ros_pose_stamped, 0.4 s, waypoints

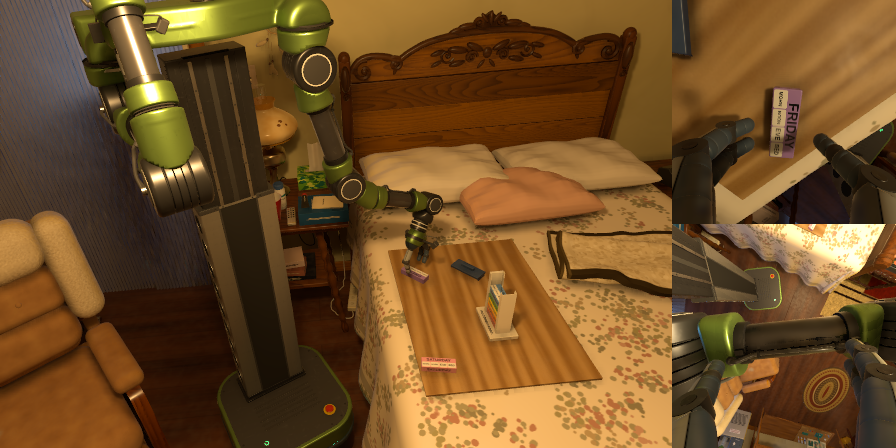R 259 -220 1621, 0 0 -100, 100 0 0, 126, tips 0 -75 146, 12 74 147, -12 74 147. L 151 536 806, 0 0 -100, 30 -95 0, 64, tips 0 41 145, 12 -40 147, -12 -40 147. Base. Camera 1205 -311 1881, -74 38 -55, 49 87 -7
right_pose: {position: {x: 0.2590, y: -0.2198, z: 1.6215}, orientation: {x: -0.707, y: -0.707, z: 0.001, w: 0.000}}
right_gripper: {position: 0.1261}
right_thumb: {thumb_x: 0.0000, thumb_y: -0.0749, thumb_z: 0.1456}
right_index: {index_x: 0.0115, index_y: 0.0737, index_z: 0.1467}
right_middle: {middle_x: -0.0115, middle_y: 0.0737, middle_z: 0.1467}
left_pose: {position: {x: 0.1514, y: 0.5363, z: 0.8060}, orientation: {x: -0.989, y: -0.151, z: 0.000, w: 0.001}}
left_gripper: {position: 0.0637}
left_thumb: {thumb_x: 0.0000, thumb_y: 0.0410, thumb_z: 0.1455}
left_index: {index_x: 0.0115, index_y: -0.0399, index_z: 0.1467}
left_middle: {middle_x: -0.0115, middle_y: -0.0398, middle_z: 0.1466}
base: {forward: 0.0000, left: 0.0000, turn_left: 0.000}

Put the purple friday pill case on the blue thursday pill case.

right_thumb: {thumb_x: 0.0000, thumb_y: -0.0748, thumb_z: 0.1456}
right_index: {index_x: 0.0115, index_y: 0.0736, index_z: 0.1468}
right_middle: {middle_x: -0.0115, middle_y: 0.0736, middle_z: 0.1468}
left_pose: {position: {x: 0.1513, y: 0.5372, z: 0.7850}, orientation: {x: -0.989, y: -0.151, z: 0.000, w: 0.001}}
left_gripper: {position: 0.0536}
left_thumb: {thumb_x: 0.0000, thumb_y: 0.0341, thumb_z: 0.1455}
left_index: {index_x: 0.0115, index_y: -0.0333, index_z: 0.1467}
left_middle: {middle_x: -0.0115, middle_y: -0.0330, middle_z: 0.1467}
base: {forward: -0.0001, left: 0.0001, turn_left: 0.000}
